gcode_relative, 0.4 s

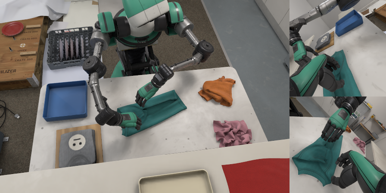R 700 -202 79, 0 0 -100, -12 99 0, 40, tips 15 20 124, 21 74 125, 4 74 125, -12 75 122, -28 77 109. L 568 -88 74, -1 0 -100, -22 98 0, 40, tips 15 -19 124, 21 -74 126, 4 -74 126, -13 -75 122, -28 -77 110. Base. Camera 1168 -263 1093, -51 15 -85, 25 97 2

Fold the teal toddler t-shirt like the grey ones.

T1 G91 G1 X4.5 Y-1.2 Z-3.4 A-0.3 B-0.3 C-2.1 S39.4
T2 G91 G1 X-1.2 Y-50.5 Z0.5 A-0.1 B0.0 C0.6 S39.9
